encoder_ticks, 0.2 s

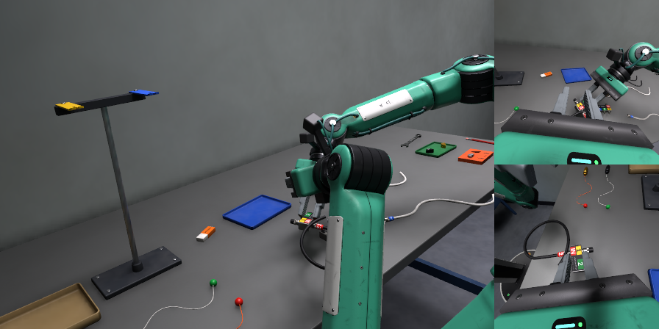R joints 95 9 -107 75 -38 51 -70, 589 157 949, -28 65 -71, 92 40 0, 24. L joints 22 27 -7 143 -153 87 22, 542 224 1062, 88 -25 -39, -26 -97 4, 30. Torso joints 597. Camera 17 700 1351, 78 -53 -33, -58 -81 -9
3132,2150,828,2901,1621,2632,1254,24,2303,2360,1967,3673,311,3043,2299,30,597

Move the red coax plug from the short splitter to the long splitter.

3159,2183,802,2951,1608,2546,1343,0,2315,2330,1890,3665,241,3091,2326,30,597
